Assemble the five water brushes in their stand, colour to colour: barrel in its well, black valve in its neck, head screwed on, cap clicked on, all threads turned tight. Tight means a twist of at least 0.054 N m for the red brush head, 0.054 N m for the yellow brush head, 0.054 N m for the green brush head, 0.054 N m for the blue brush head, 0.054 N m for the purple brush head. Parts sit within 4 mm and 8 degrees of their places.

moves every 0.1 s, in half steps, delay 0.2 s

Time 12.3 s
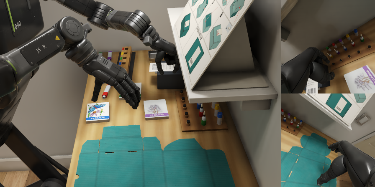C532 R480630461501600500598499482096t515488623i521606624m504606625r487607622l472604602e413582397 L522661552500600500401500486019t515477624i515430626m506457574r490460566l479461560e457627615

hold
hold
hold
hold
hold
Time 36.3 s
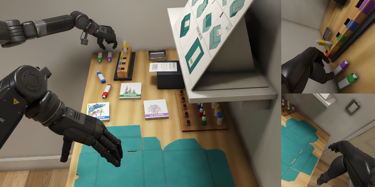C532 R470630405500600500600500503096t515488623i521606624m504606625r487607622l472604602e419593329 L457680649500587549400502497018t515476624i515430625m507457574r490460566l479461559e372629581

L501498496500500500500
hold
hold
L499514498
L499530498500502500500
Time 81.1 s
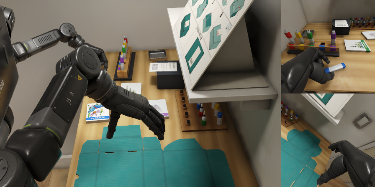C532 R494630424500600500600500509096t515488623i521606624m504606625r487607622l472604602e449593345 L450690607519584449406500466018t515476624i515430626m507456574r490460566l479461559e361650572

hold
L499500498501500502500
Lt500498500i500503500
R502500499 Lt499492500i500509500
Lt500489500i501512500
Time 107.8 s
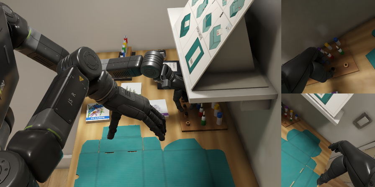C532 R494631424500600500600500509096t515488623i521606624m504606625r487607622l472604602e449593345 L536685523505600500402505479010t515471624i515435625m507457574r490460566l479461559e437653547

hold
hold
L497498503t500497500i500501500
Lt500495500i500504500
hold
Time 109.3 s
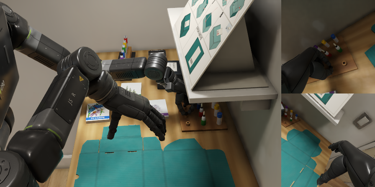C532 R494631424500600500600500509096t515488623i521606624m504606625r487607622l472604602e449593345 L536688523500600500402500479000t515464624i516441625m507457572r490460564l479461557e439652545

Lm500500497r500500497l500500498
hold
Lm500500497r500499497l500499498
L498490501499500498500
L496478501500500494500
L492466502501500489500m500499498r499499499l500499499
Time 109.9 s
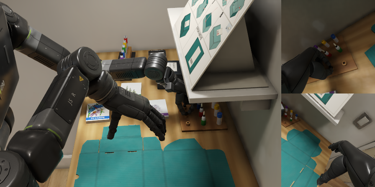C532 R494631424500600500600500509096t515488623i521606624m504606625r487607622l472604602e449593345 L536688523500600500402500479000t515464624i516441625m507456567r491459559l479460554e439652545

L485460504499500488500
L472460520497498490500
L459462547494492500500
L449468569491488507500
L444470582491486507500
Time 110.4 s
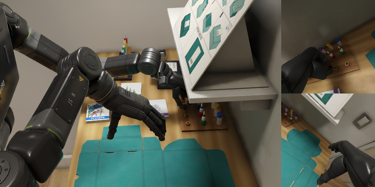C532 R494631424500600500600500509096t515488623i521606624m504606625r487607622l472604602e449593345 L533679526508600499403508478000t515464624i516441625m507455564r490458558l478459552e433653551

L443472591491486507500
L443472593493486504500
L441472593496484501500
L441472592498484501500
L443472591500486500500
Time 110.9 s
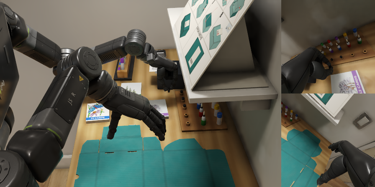C532 R494631424500600500600500509096t515488623i521606624m504606625r487607622l472604602e449593345 L518672548504600493406502465000t515463624i516441625m507455564r490458558l478459552e421653565

L443472591501486498500e440480554
L443476591501486498500
L443476591502486499500
L444476590502486501500
L444476590503486503500
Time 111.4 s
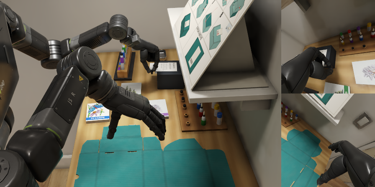C532 R494631424500600500600500509096t515488623i521606624m504606625r487607622l472604602e449593345 L505666570507600493411503454000t515463624i516441625m507455564r490458558l478459552e408649576

L444478590502486506500
L446480590502486506500
L446482590504486505500
L445482586505486505500
L448484579504486505500
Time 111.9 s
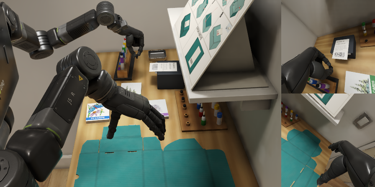C532 R494630424500600500600500509096t515488623i521606624m504606625r487607622l472604602e449593345 L489660596505600496418501442000t515463624i516441625m507455564r490458558l478459552e393641586

L456492566504488505500
L467502551504492505500
L476512534503494503500
L485514521
L492506508502498501500
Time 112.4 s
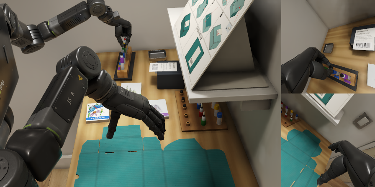C532 R494630424500600500600500509096t515488623i521606624m504606625r487607622l472604602e449593345 L478658613501600499424500435000t515463624i516441625m507455564r490458558l478459552e386638589

L498500501
hold
hold
hold
hold
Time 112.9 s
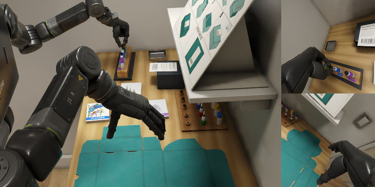C532 R494630424500600500600500509096t515488623i521606624m504606625r487607622l472604602e449593345 L476660616500600500425500434000t515463624i516441625m507455564r490458558l478459552e384639588

L501498496
L502498493
hold
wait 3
L501502498
L501506498
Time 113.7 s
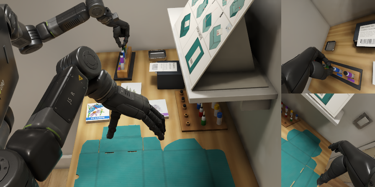C532 R494630424500600500600500509096t515488623i521606624m504606625r487607622l472604602e449593345 L476660615500600500425500434000t515463624i516441625m507455564r490458558l478459552e384639588

L499508498
L499508498
L499508498
L499508498
L500508500
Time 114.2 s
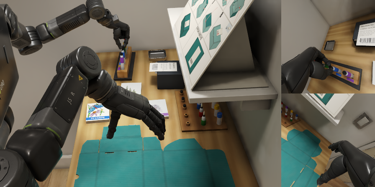C532 R494630424500600500600500509096t515488623i521606624m504606625r487607622l472604602e449593345 L476663615500600500425500434000t515463624i516441625m507455564r490458558l478459552e384640588

L500506500t501495499i501505499
Lt500499500i500501500
L499500498t500501500i500499500
Lt500501500i500499500
Lt500502500i500498500
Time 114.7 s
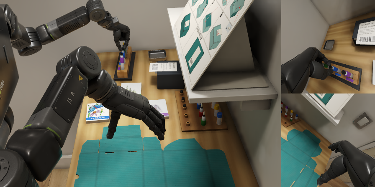C532 R494630424500600500600500509096t515488623i521606624m504606625r487607622l472604602e449593345 L476664615500600500425500434001t515464625i516441626m507455564r490458558l478459552e384640587

Lt500503500i499497500
Lt500504500i499496500
Lt500504500i499498500m500500502r500501502l500501502
Lm500499504r500503503l500500503
Lm499500505r500501506l500502505
Lm499499504l500500503
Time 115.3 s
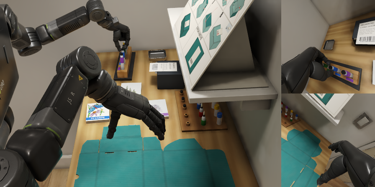C532 R494630424500600500600500509096t515488623i521606624m504606625r487607622l472604602e449593345 L476665615500600500425500434008t515469625i515436626m507455565r490458558l478459553e384640587

Lm500502505
Lr500500502l501500502
Lm500501504r500500502l501500501
hold
Lr500500501l500501501
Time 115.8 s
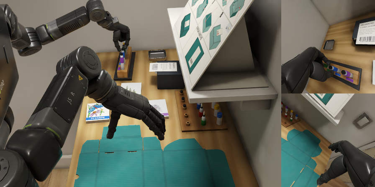C532 R494630424500600500600500509096t515488623i521606624m504606625r487607622l472604602e449593345 L476665615500600500425500434008t515470625i515436626m507457572r490460564l478459557e384640587

Ll500501501
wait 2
L511480487498502499500
L525466472497504497500
L545464452496506495500
L558478434496508493500i500499500
L563490422497510488500
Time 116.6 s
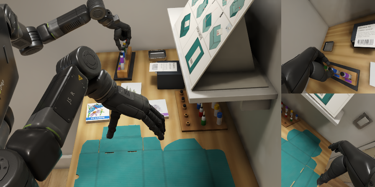C532 R494630424500600500600500509096t515488623i521606624m504606625r487607622l472604602e449593345 L480660612502600499424500435008t515470625i515437626m506456574r490460566l478461559e388640588

L563498416499510488500
L560504412499510488500
L559508413499510490500t500501500
L556514411502510491500
L556514411502510491500
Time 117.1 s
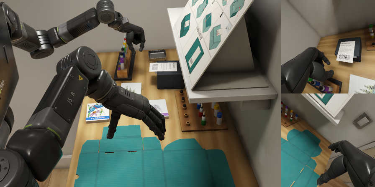C532 R494630424500600500600500509096t515488623i521606624m504606625r487607622l472604602e449593345 L494659593510599496420506441009t515470625i515436626m506456574r490460566l478461559e398644584

L557516413502510493500
L559516413500512494500
L557516415503512495500
L557518413503510497500
L557518413503510497500
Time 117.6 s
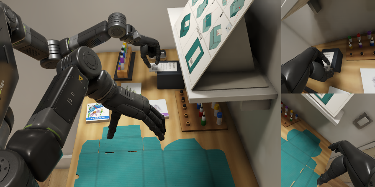C532 R494631424500600500600500509096t515488623i521606624m504606625r487607622l472604602e449593345 L510663570516599496415512449010t515471625i515436626m506456574r490460566l478461559e410650574

L555516414505510495500t500501500i500499500
L553516416504510493500
L551516421504510493500
L546514433504508493500
L539514447504506493500
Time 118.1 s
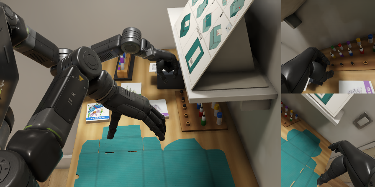C532 R494631424500600500600500509096t515488623i521606624m504606625r487607622l472604602e449593345 L526669546520598498411517458011t515472625i515435626m506456574r490460566l478461559e426654558

L531516464502504493500
L525516478
L514508490
hold
hold
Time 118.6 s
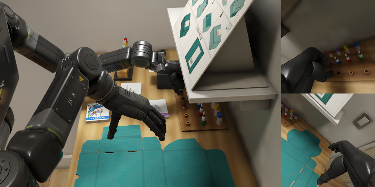C532 R494631424500600500600500509096t515488623i521606624m504606625r487607622l472604602e449593345 L535673535524597500410522463011t515472625i515435626m506456574r490460566l478461559e430655552

hold
L499498502
L499502502
L499512502502500506500
L499526504501502512500
L501532502500502516500
L501534502500500516500
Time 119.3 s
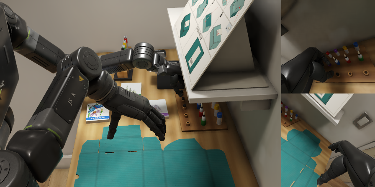C532 R494631424500600500600500509096t515488623i521606624m504606625r487607622l472604602e449593345 L536675535522597500410521463011t515472625i515435626m506456574r490460566l478461559e431655551

L502532501500500516500
L502534501499500517500
L502532499499500517500
L500528500500500515500
L498516501500500508500
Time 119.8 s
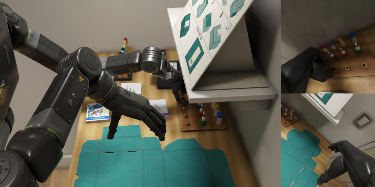C532 R494631424500600500600500509096t515488623i521606624m504606625r487607622l472604602e449593345 L536685536506600500407505463011t515472625i515435626m506456574r490460566l478461559e436652548

hold
hold
Lt500495500i500504500
Lt500493500i500506500
Li500507500
Lt500494500i501506500
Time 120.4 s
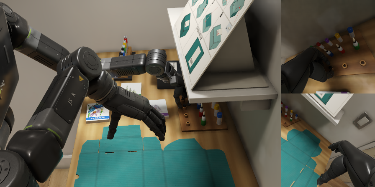C532 R494631424500600500600500509096t515488623i521606624m504606625r487607622l472604602e449593345 L536688536500600500407500463010t515471625i515436626m506456574r490460566l478461559e437652547

Lt500494498i501506498m500500499
Lt501491497i502509497m500500497r500500497l501500498
Lt501493497i501507497
Lt501492498i501508498m500500497r500500497l501500497
Lt501492498m500500497r500500497
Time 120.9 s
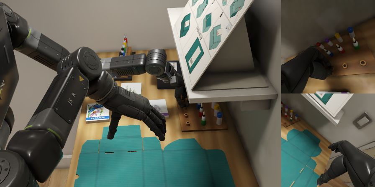C532 R494631424500600500600500509096t515488623i521606624m504606625r487607622l472604602e449593345 L536688536501600500407501463000t515464624i516442626m506456572r490460564l479461558e437652547

Lm500500497l500500498
Li501509497m500500497r500500497l500500498
hold
Lm500500497r500499498l500499498
hold
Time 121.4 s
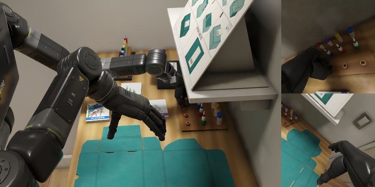C532 R494631424500600500600500509096t515488623i521606624m504606625r487607622l472604602e449593345 L536688536501600500407501463000t515465625i516443626m506456568r490460560l479460555e437652547

L497498503
Lm500500498r500499499l500499499
hold
hold
L496484501501500496500r500499499e497498511
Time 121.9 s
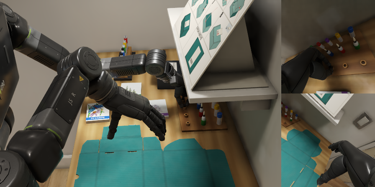C532 R494631424500600500600500509096t515488623i521606624m504606625r487607622l472604602e449593345 L536688536501600500407501463000t515465625i516443626m506456565r490459558l478459553e437652547

L494470502500500492500
L488460503501500487500
L480458510499500488500
L465458531496498493500
L453458553494498500500
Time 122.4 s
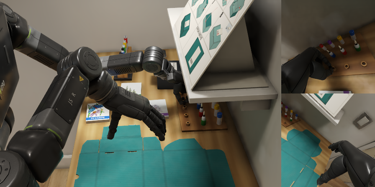C532 R494631424500600500600500509096t515488623i521606624m504606625r487607622l472604602e449593345 L535683536506600500407506463000t515465625i516443626m506456564r490458558l478459552e435652550

L444458574492498502500
L442460583492500502500
L440462590494500502500
L442464589498498501500
L442466589
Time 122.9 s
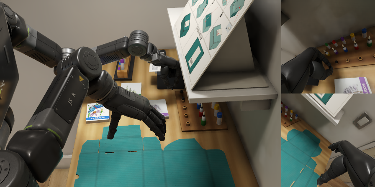C532 R494631424500600500600500509096t515488623i521606624m504606625r487607622l472604602e449593345 L524673550508600496408506462000t515465625i516443626m506456564r490458557l478459552e425652562

L442468589499496498500
L444470590
L444472590500496500500e442470552
L443474593501494502500e443466549
L443478593499492504500
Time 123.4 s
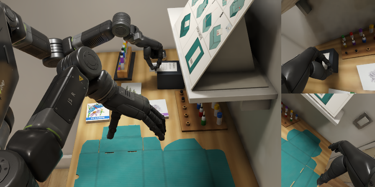C532 R494631424500600500600500509096t515488623i521606624m504606625r487607622l472604602e449593345 L509665573509599494409506460000t515465625i516443626m506456564r490458557l478459552e410648577

L445480592499492504500
L447482594500490506500
L448486596500490506500
L447488594500492506500
L446488590502492508500
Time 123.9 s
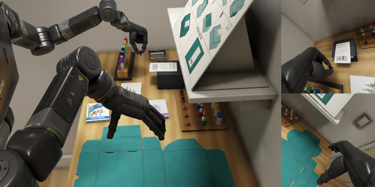C532 R494630424500600500600500509096t515488623i521606624m504606625r487607622l472604602e449593345 L493659601506600495412503453000t515465625i516443626m506456564r490458557l478459552e394638588

L449488585506492507500
L454494573508494506500
L461500559
L471508544505498503500
L481516528505500503500
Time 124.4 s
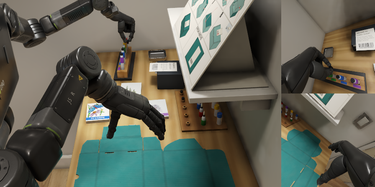C532 R494630424500600500600500509096t515488623i521606624m504606625r487607622l472604602e449593345 L480657623501600498415500448000t515465625i516443626m506456564r490458557l478459552e386633592

L491514513
hold
L499498496
hold
hold
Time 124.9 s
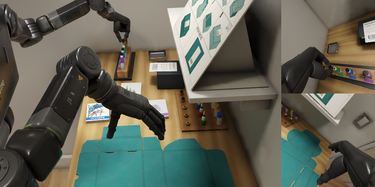C532 R494630424500600500600500509096t515488623i521606624m504606625r487607622l472604602e449593345 L476660628500600500415500448000t515465625i516443626m506456564r490458557l478459552e385633592

hold
hold
L503496497
hold
hold
hold
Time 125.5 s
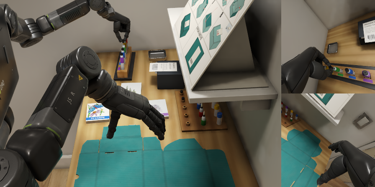C532 R494630424500600500600500509096t515488623i521606624m504606625r487607622l472604602e449593345 L477660628500600500415500448000t515465625i516443626m506456564r490458557l478459552e385633592

L501500496
L501504498
L501508498
L499508498
L499508498
L499506498t502491498i501507498
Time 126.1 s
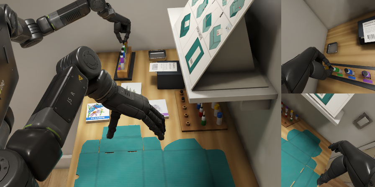C532 R494630424500600500600500509096t515488623i521606624m504606625r487607622l472604602e449593345 L477662628500600500415500448000t515465625i516443626m506456564r490458557l478459552e385634591

L499506498
L499508498
L499508498
L501508498t501494498i501507498m500500501
L501504498t500497499i500503499
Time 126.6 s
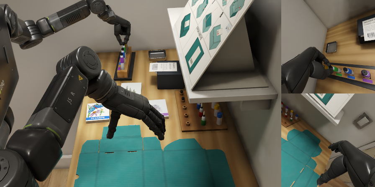C532 R494630424500600500600500509096t515488623i521606624m504606625r487607622l472604602e449593345 L477664628500600500415500448000t516464625i516442626m506456564r490458557l478459552e384635591

Lt499500500i500501500m500500499
L499498498t500501500i500499500m500500499
Lt500501500i500498500
Lt501502500i500498500
Lt500503500i499497500
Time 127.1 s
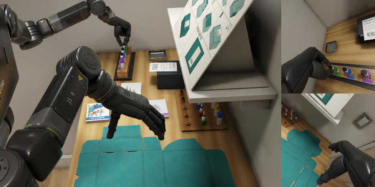C532 R494630424500600500600500509096t515488623i521606624m504606625r487607622l472604602e449593345 L477665628500600500415500447002t515466625i516441626m507456564r490458557l478459552e384635591

Lt500505499i499495499m500500502r500501502l500500502
Lm500500504r500503503l500500503
Lt500502500r500502506l501502505
Li500499500m500503505l500501503
Lm500502504
Li500501500m500501504r500500502l500500502
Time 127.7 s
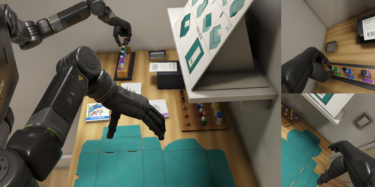C532 R494630424500600500600500509096t515488623i521606624m504606625r487607622l472604602e449593345 L477665628500600500415500448010t515471624i515436625m507456568r490460561l478459555e384635591

Lr500500502
hold
Lm500499502
L501494498l501501501
L511482488501500498500
L526468474503500497500
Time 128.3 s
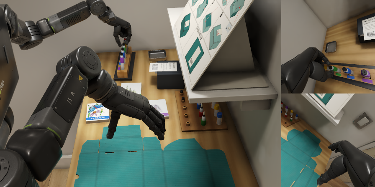C532 R494630424500600500600500509096t515488623i521606624m504606625r487607622l472604602e449593345 L477665628500600500415500447009t515471625i515436625m507457573r490460565l478460559e384635591

L544466450505500495500
L558474432506500492500
L565486419503500489500
L563494416501498489500
L561502414499498490500
